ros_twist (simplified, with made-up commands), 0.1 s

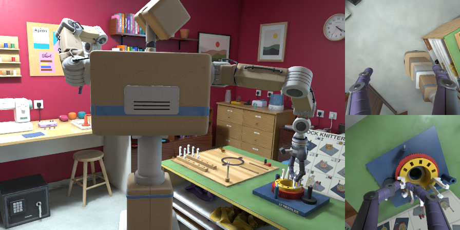R -24 -632 896, 1 0 -100, 100 2 1, 7, tips 0 -12 145, 0 12 146. L 453 279 1206, 0 0 -100, 0 -100 0, 126, tips 0 75 146, 0 -74 147. Base. Camera -1109 48 1380, 97 -12 -19, -12 -99 2

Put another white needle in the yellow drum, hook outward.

right_twist: {linear: {x: 0.000, y: 0.000, z: 0.000}, angular: {x: 0.00, y: 0.00, z: 0.00}}
right_gripper: {position: 0.000}
right_thumb: {thumb_x: 0.000, thumb_y: 0.000, thumb_z: 0.000}
right_index: {index_x: 0.000, index_y: 0.000, index_z: 0.000}
left_twist: {linear: {x: 0.000, y: 0.000, z: 0.000}, angular: {x: 0.00, y: 0.00, z: 0.00}}
left_gripper: {position: 0.126}
left_thumb: {thumb_x: 0.000, thumb_y: 0.000, thumb_z: 0.000}
left_index: {index_x: 0.000, index_y: 0.000, index_z: 0.000}
cmd_vel: {linear: {x: 0.000, y: 0.000}, angular: {z: 0.00}}
